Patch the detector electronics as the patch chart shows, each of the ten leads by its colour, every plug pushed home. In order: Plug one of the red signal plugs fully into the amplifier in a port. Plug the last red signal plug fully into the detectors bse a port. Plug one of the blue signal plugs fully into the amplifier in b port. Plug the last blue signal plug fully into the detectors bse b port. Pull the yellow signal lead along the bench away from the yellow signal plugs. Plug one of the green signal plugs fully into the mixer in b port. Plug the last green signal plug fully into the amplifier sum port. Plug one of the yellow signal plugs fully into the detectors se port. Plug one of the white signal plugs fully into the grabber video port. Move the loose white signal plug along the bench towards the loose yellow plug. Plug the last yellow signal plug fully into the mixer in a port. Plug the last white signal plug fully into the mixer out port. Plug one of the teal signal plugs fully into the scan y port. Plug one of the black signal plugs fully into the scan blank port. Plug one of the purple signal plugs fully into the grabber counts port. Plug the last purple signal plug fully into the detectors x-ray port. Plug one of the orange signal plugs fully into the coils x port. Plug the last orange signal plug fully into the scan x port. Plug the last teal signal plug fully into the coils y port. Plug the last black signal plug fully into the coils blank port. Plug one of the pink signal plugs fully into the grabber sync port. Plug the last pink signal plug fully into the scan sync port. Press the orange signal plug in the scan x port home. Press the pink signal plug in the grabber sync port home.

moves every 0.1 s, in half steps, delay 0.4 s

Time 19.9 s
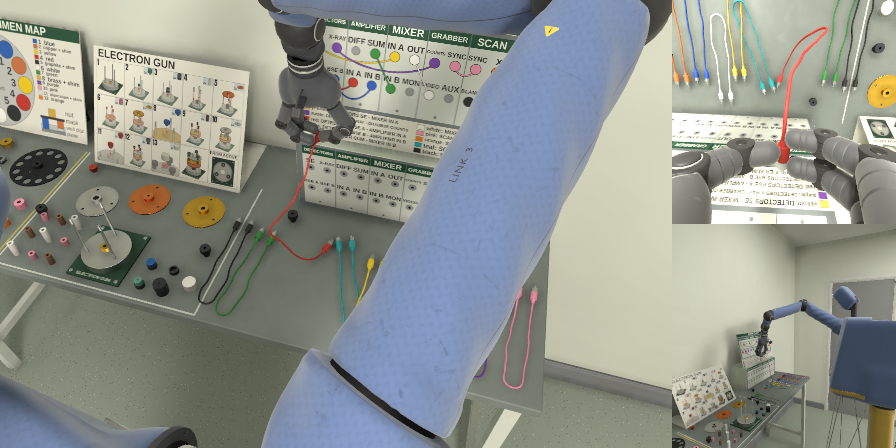C549 R487669455507599516405502531005t500485659i515510661m485513661e554556365

R499458502e495486492
R498486499500500500500e500498500
hold
R497498498
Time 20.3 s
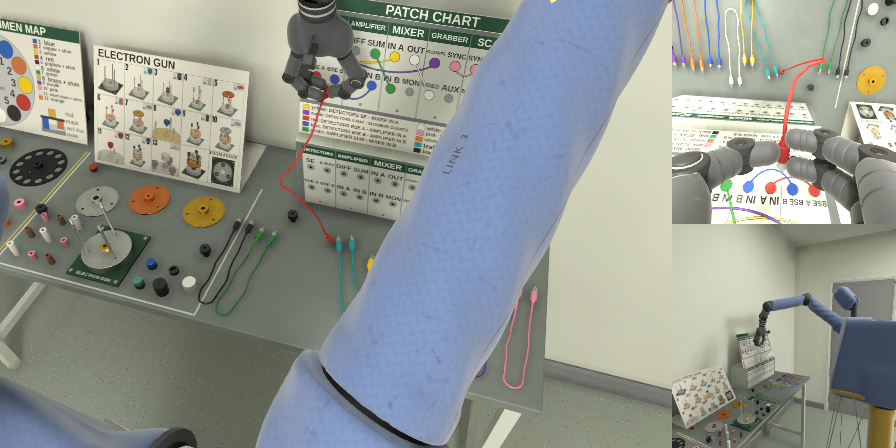C549 R491646460505598517404500528005t500485659i515510660m485513661e550541357

hold
R499478494
R504446490e496476481
R511426486e484448462
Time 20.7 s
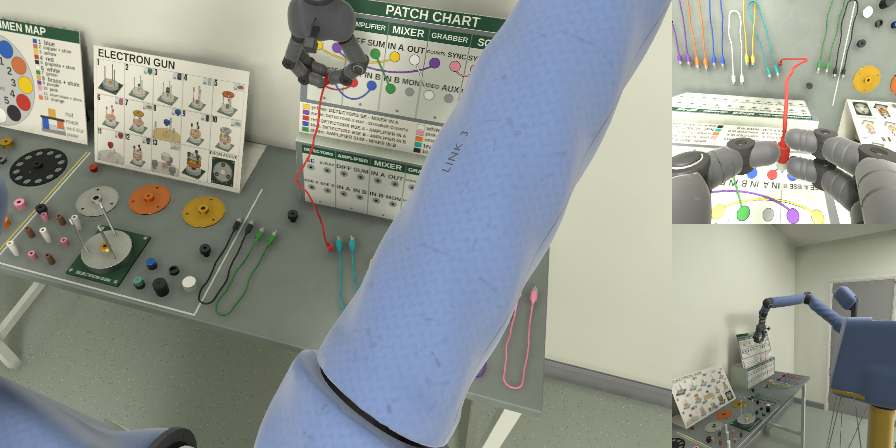C549 R491643460505598517404500528005t500485659i515510660m485513661e550540356

R520428479e487448457
R529442473e505468461
R537458471e522484464
R544474466e532494463
